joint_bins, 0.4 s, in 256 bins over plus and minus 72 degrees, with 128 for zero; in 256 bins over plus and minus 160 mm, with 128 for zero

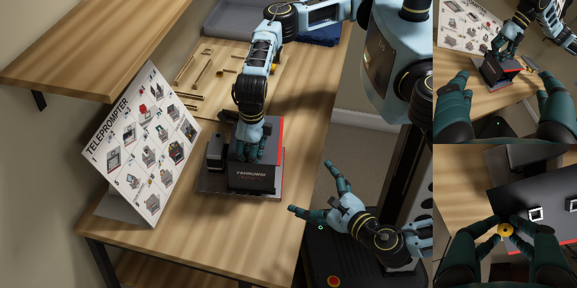R joints 85 -8 -89 67 85 -90 -169, 445 119 165, 0 0 -100, -44 -90 0, 14, tips 18 -15 131, 19 15 131, -19 15 131, -19 -15 131. L joints 87 124 -120 125 -13 54 -172, 314 292 214, 48 -85 -20, -68 -51 53, 112, tips 19 66 131, 19 -66 131, -19 -66 131, -19 66 131. Torso joints 702. Base. Camera 521 958 1024, 1 -72 -69, -100 3 -5

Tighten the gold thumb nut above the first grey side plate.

128 128 128 128 128 128 130 0 128 133 128 128 123 128 128 125 128 128 132 128 128 128 128 128 128 128 128 255 128 128 128 128 128 128 128 128 128 128 128 128 128 128 128 128
